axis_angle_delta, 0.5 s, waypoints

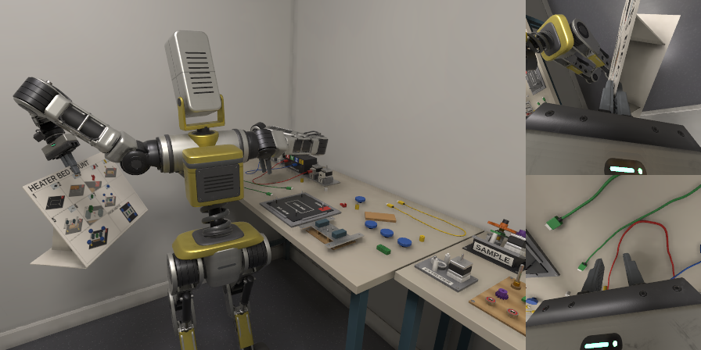R 349 -371 78, -2 -19 -98, 97 23 -6, 35. L 219 420 220, -39 -33 -86, 44 75 -49, 3. Base. Camera -1024 243 573, 87 -38 -32, -40 -92 0

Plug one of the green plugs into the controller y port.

right position: -6.5 -5.7 0.9; rotation: -0.23 0.01 -0.97 40.1
left position: 0.0 0.0 0.1; rotation: -0.88 0.48 -0.06 0.3; gripper: 0.0
base: 0.0 0.0 0.0
